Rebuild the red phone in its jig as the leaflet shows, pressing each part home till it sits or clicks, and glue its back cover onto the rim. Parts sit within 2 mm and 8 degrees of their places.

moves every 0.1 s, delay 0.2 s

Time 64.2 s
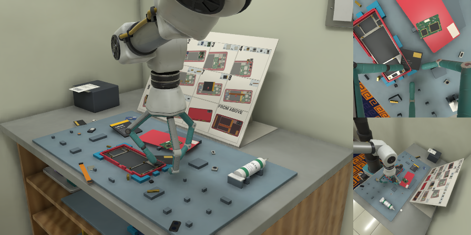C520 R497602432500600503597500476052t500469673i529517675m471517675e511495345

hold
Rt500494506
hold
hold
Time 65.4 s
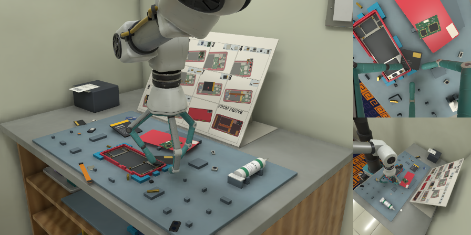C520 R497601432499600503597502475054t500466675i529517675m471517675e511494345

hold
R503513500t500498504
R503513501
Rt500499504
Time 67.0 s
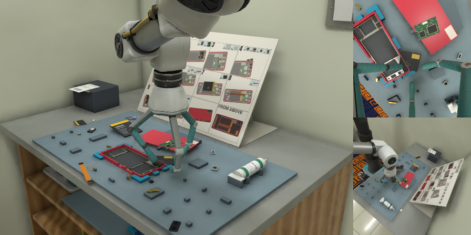C520 R498601433499600503597502476054t500467675i529517675m471517675e511495346

hold
hold
hold
Rt500497504
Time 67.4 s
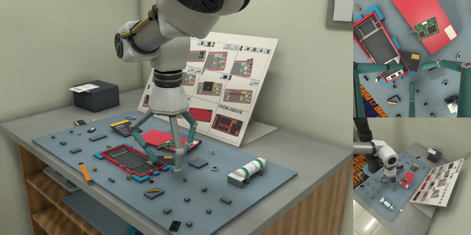C520 R498601433499600503597502476053t500468675i529517675m471517675e511495346

hold
hold
hold
hold
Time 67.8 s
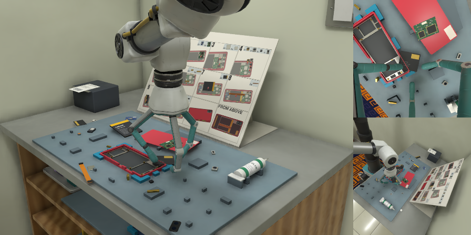C520 R498601433499600503597501475053t500467675i529517675m471517675e511495346

hold
hold
hold
hold
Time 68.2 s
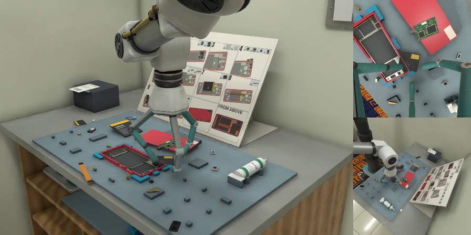C520 R498601433499600503597501475053t500467675i529517675m471517675e511495346

Rt500497504
hold
Rt500497504
hold
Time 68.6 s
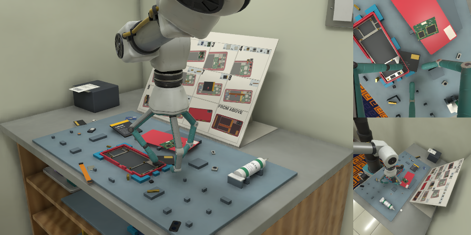C520 R498601433499600503597501475053t500467675i529517675m471517675e511495346

Rt500496504
Rt500496505
hold
hold
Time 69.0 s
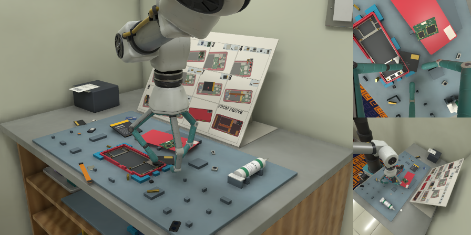C520 R498601433499600503597501475054t500467675i529517675m471517675e511495346

hold
hold
hold
hold
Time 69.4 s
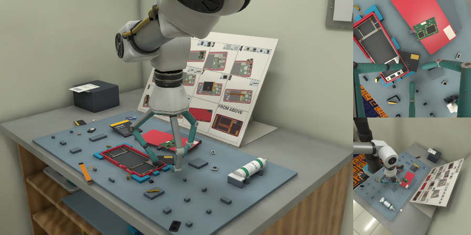C520 R498601433499600503597501475054t500467675i529517675m471517675e511495346

hold
hold
hold
Rt500497503
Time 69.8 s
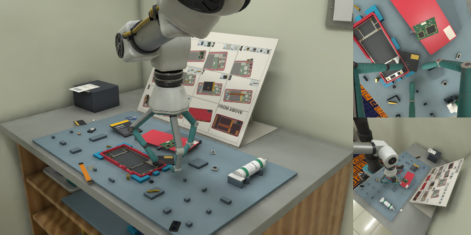C520 R498601433499600503597502475054t500467675i529517675m471517675e511495346

Rt500497503
hold
hold
hold
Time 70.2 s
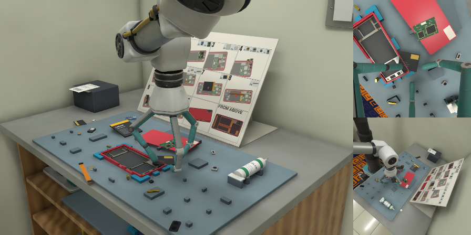C520 R499601433499600503597501475054t500466675i529517675m471517675e511495346

hold
hold
hold
hold
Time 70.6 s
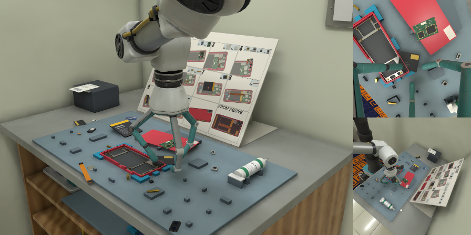C520 R498601433499600503597501475054t500467674i529517675m471517675e511495346

Rt500497505
hold
hold
hold
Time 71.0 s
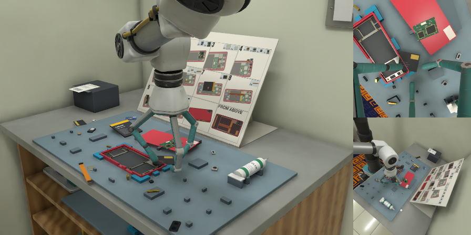C520 R498601433499600503597501475054t500467675i529517675m471517675e511495346

hold
hold
hold
hold
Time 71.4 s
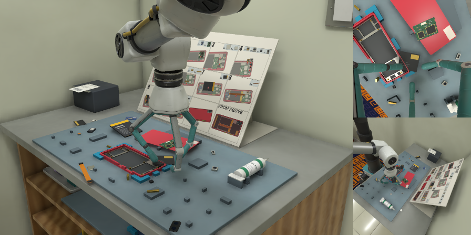C520 R498601434499600503597501475054t500467675i529517675m471517675e511495346

Rt500497504
hold
hold
hold
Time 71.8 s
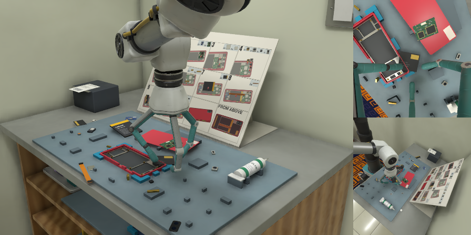C520 R498601434499600503597501475053t500467675i529517675m471517675e511495346

Rt500497503
hold
hold
hold
